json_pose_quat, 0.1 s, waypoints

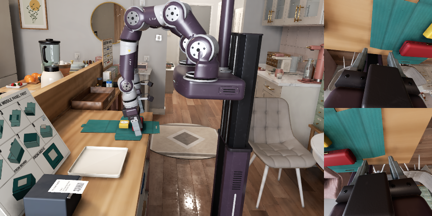R 312 -275 47, -27 9 -96, 4 -99 -10, 60. L 303 34 47, -25 -11 -96, 2 -99 11, 60. Base. Camera 216 1204 498, -1 -96 -28, -100 0 4
{"right": {"position": [0.312, -0.275, 0.047], "rotation": [0.047, -0.989, -0.024, 0.135], "gripper": 0.060}, "left": {"position": [0.303, 0.034, 0.047], "rotation": [0.057, 0.990, 0.002, -0.128], "gripper": 0.060}, "base": [0.000, 0.000, 0.000]}

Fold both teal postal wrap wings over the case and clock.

{"right": {"position": [0.312, -0.274, 0.042], "rotation": [0.048, -0.990, -0.024, 0.134]}, "left": {"position": [0.302, 0.034, 0.041], "rotation": [0.054, 0.990, 0.002, -0.127]}, "base": [0.000, -0.001, 0.000]}
